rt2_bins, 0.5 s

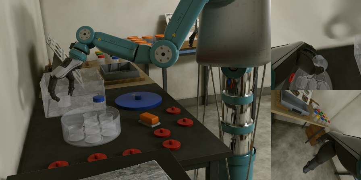R 356 -466 942, 0 0 -100, 100 0 0, 96, tips 15 -12 123, 21 106 124, 4 106 125. L 465 523 930, 14 -2 -99, -14 -99 0, 43, tips 15 -16 124, 24 -74 125, 6 -74 126. Base. Camera -342 1220 1262, 55 -78 -31, -83 -56 -6

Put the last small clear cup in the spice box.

0 128 128 128 128 128 128 0 128 128 128 128 128 128 128 128 128 89 136 117 129 127 171 180 128 128 128 128 128 128 128 128 128 128 128 128
